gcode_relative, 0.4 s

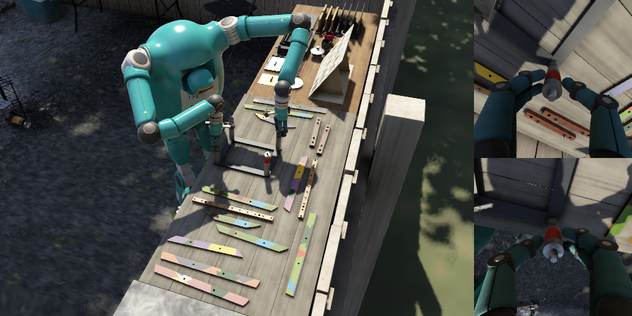R 329 -47 832, -1 -3 -100, 79 -62 1, 27, tips 0 -23 145, 12 20 146, -12 21 146. L 421 237 835, 2 -4 -100, -94 34 -3, 24, tips 0 22 145, 12 -18 146, -12 -20 146. Base. Camera 1601 -770 2134, -61 40 -69, 56 83 -2

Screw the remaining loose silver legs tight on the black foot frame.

T1 G91 G1 X-0.1 Y-0.2 Z0.4 A0.9 B1.4 C45.1 S31.7
T2 G91 G1 X0.1 Y0.1 Z0.4 A0.2 B1.9 C43.4 S29.6
T2 M100 (thumb) 0.0 1.1 0.6
T2 M100 (index) 0.0 -3.9 0.5
T2 M100 (middle) 0.0 -2.6 1.0
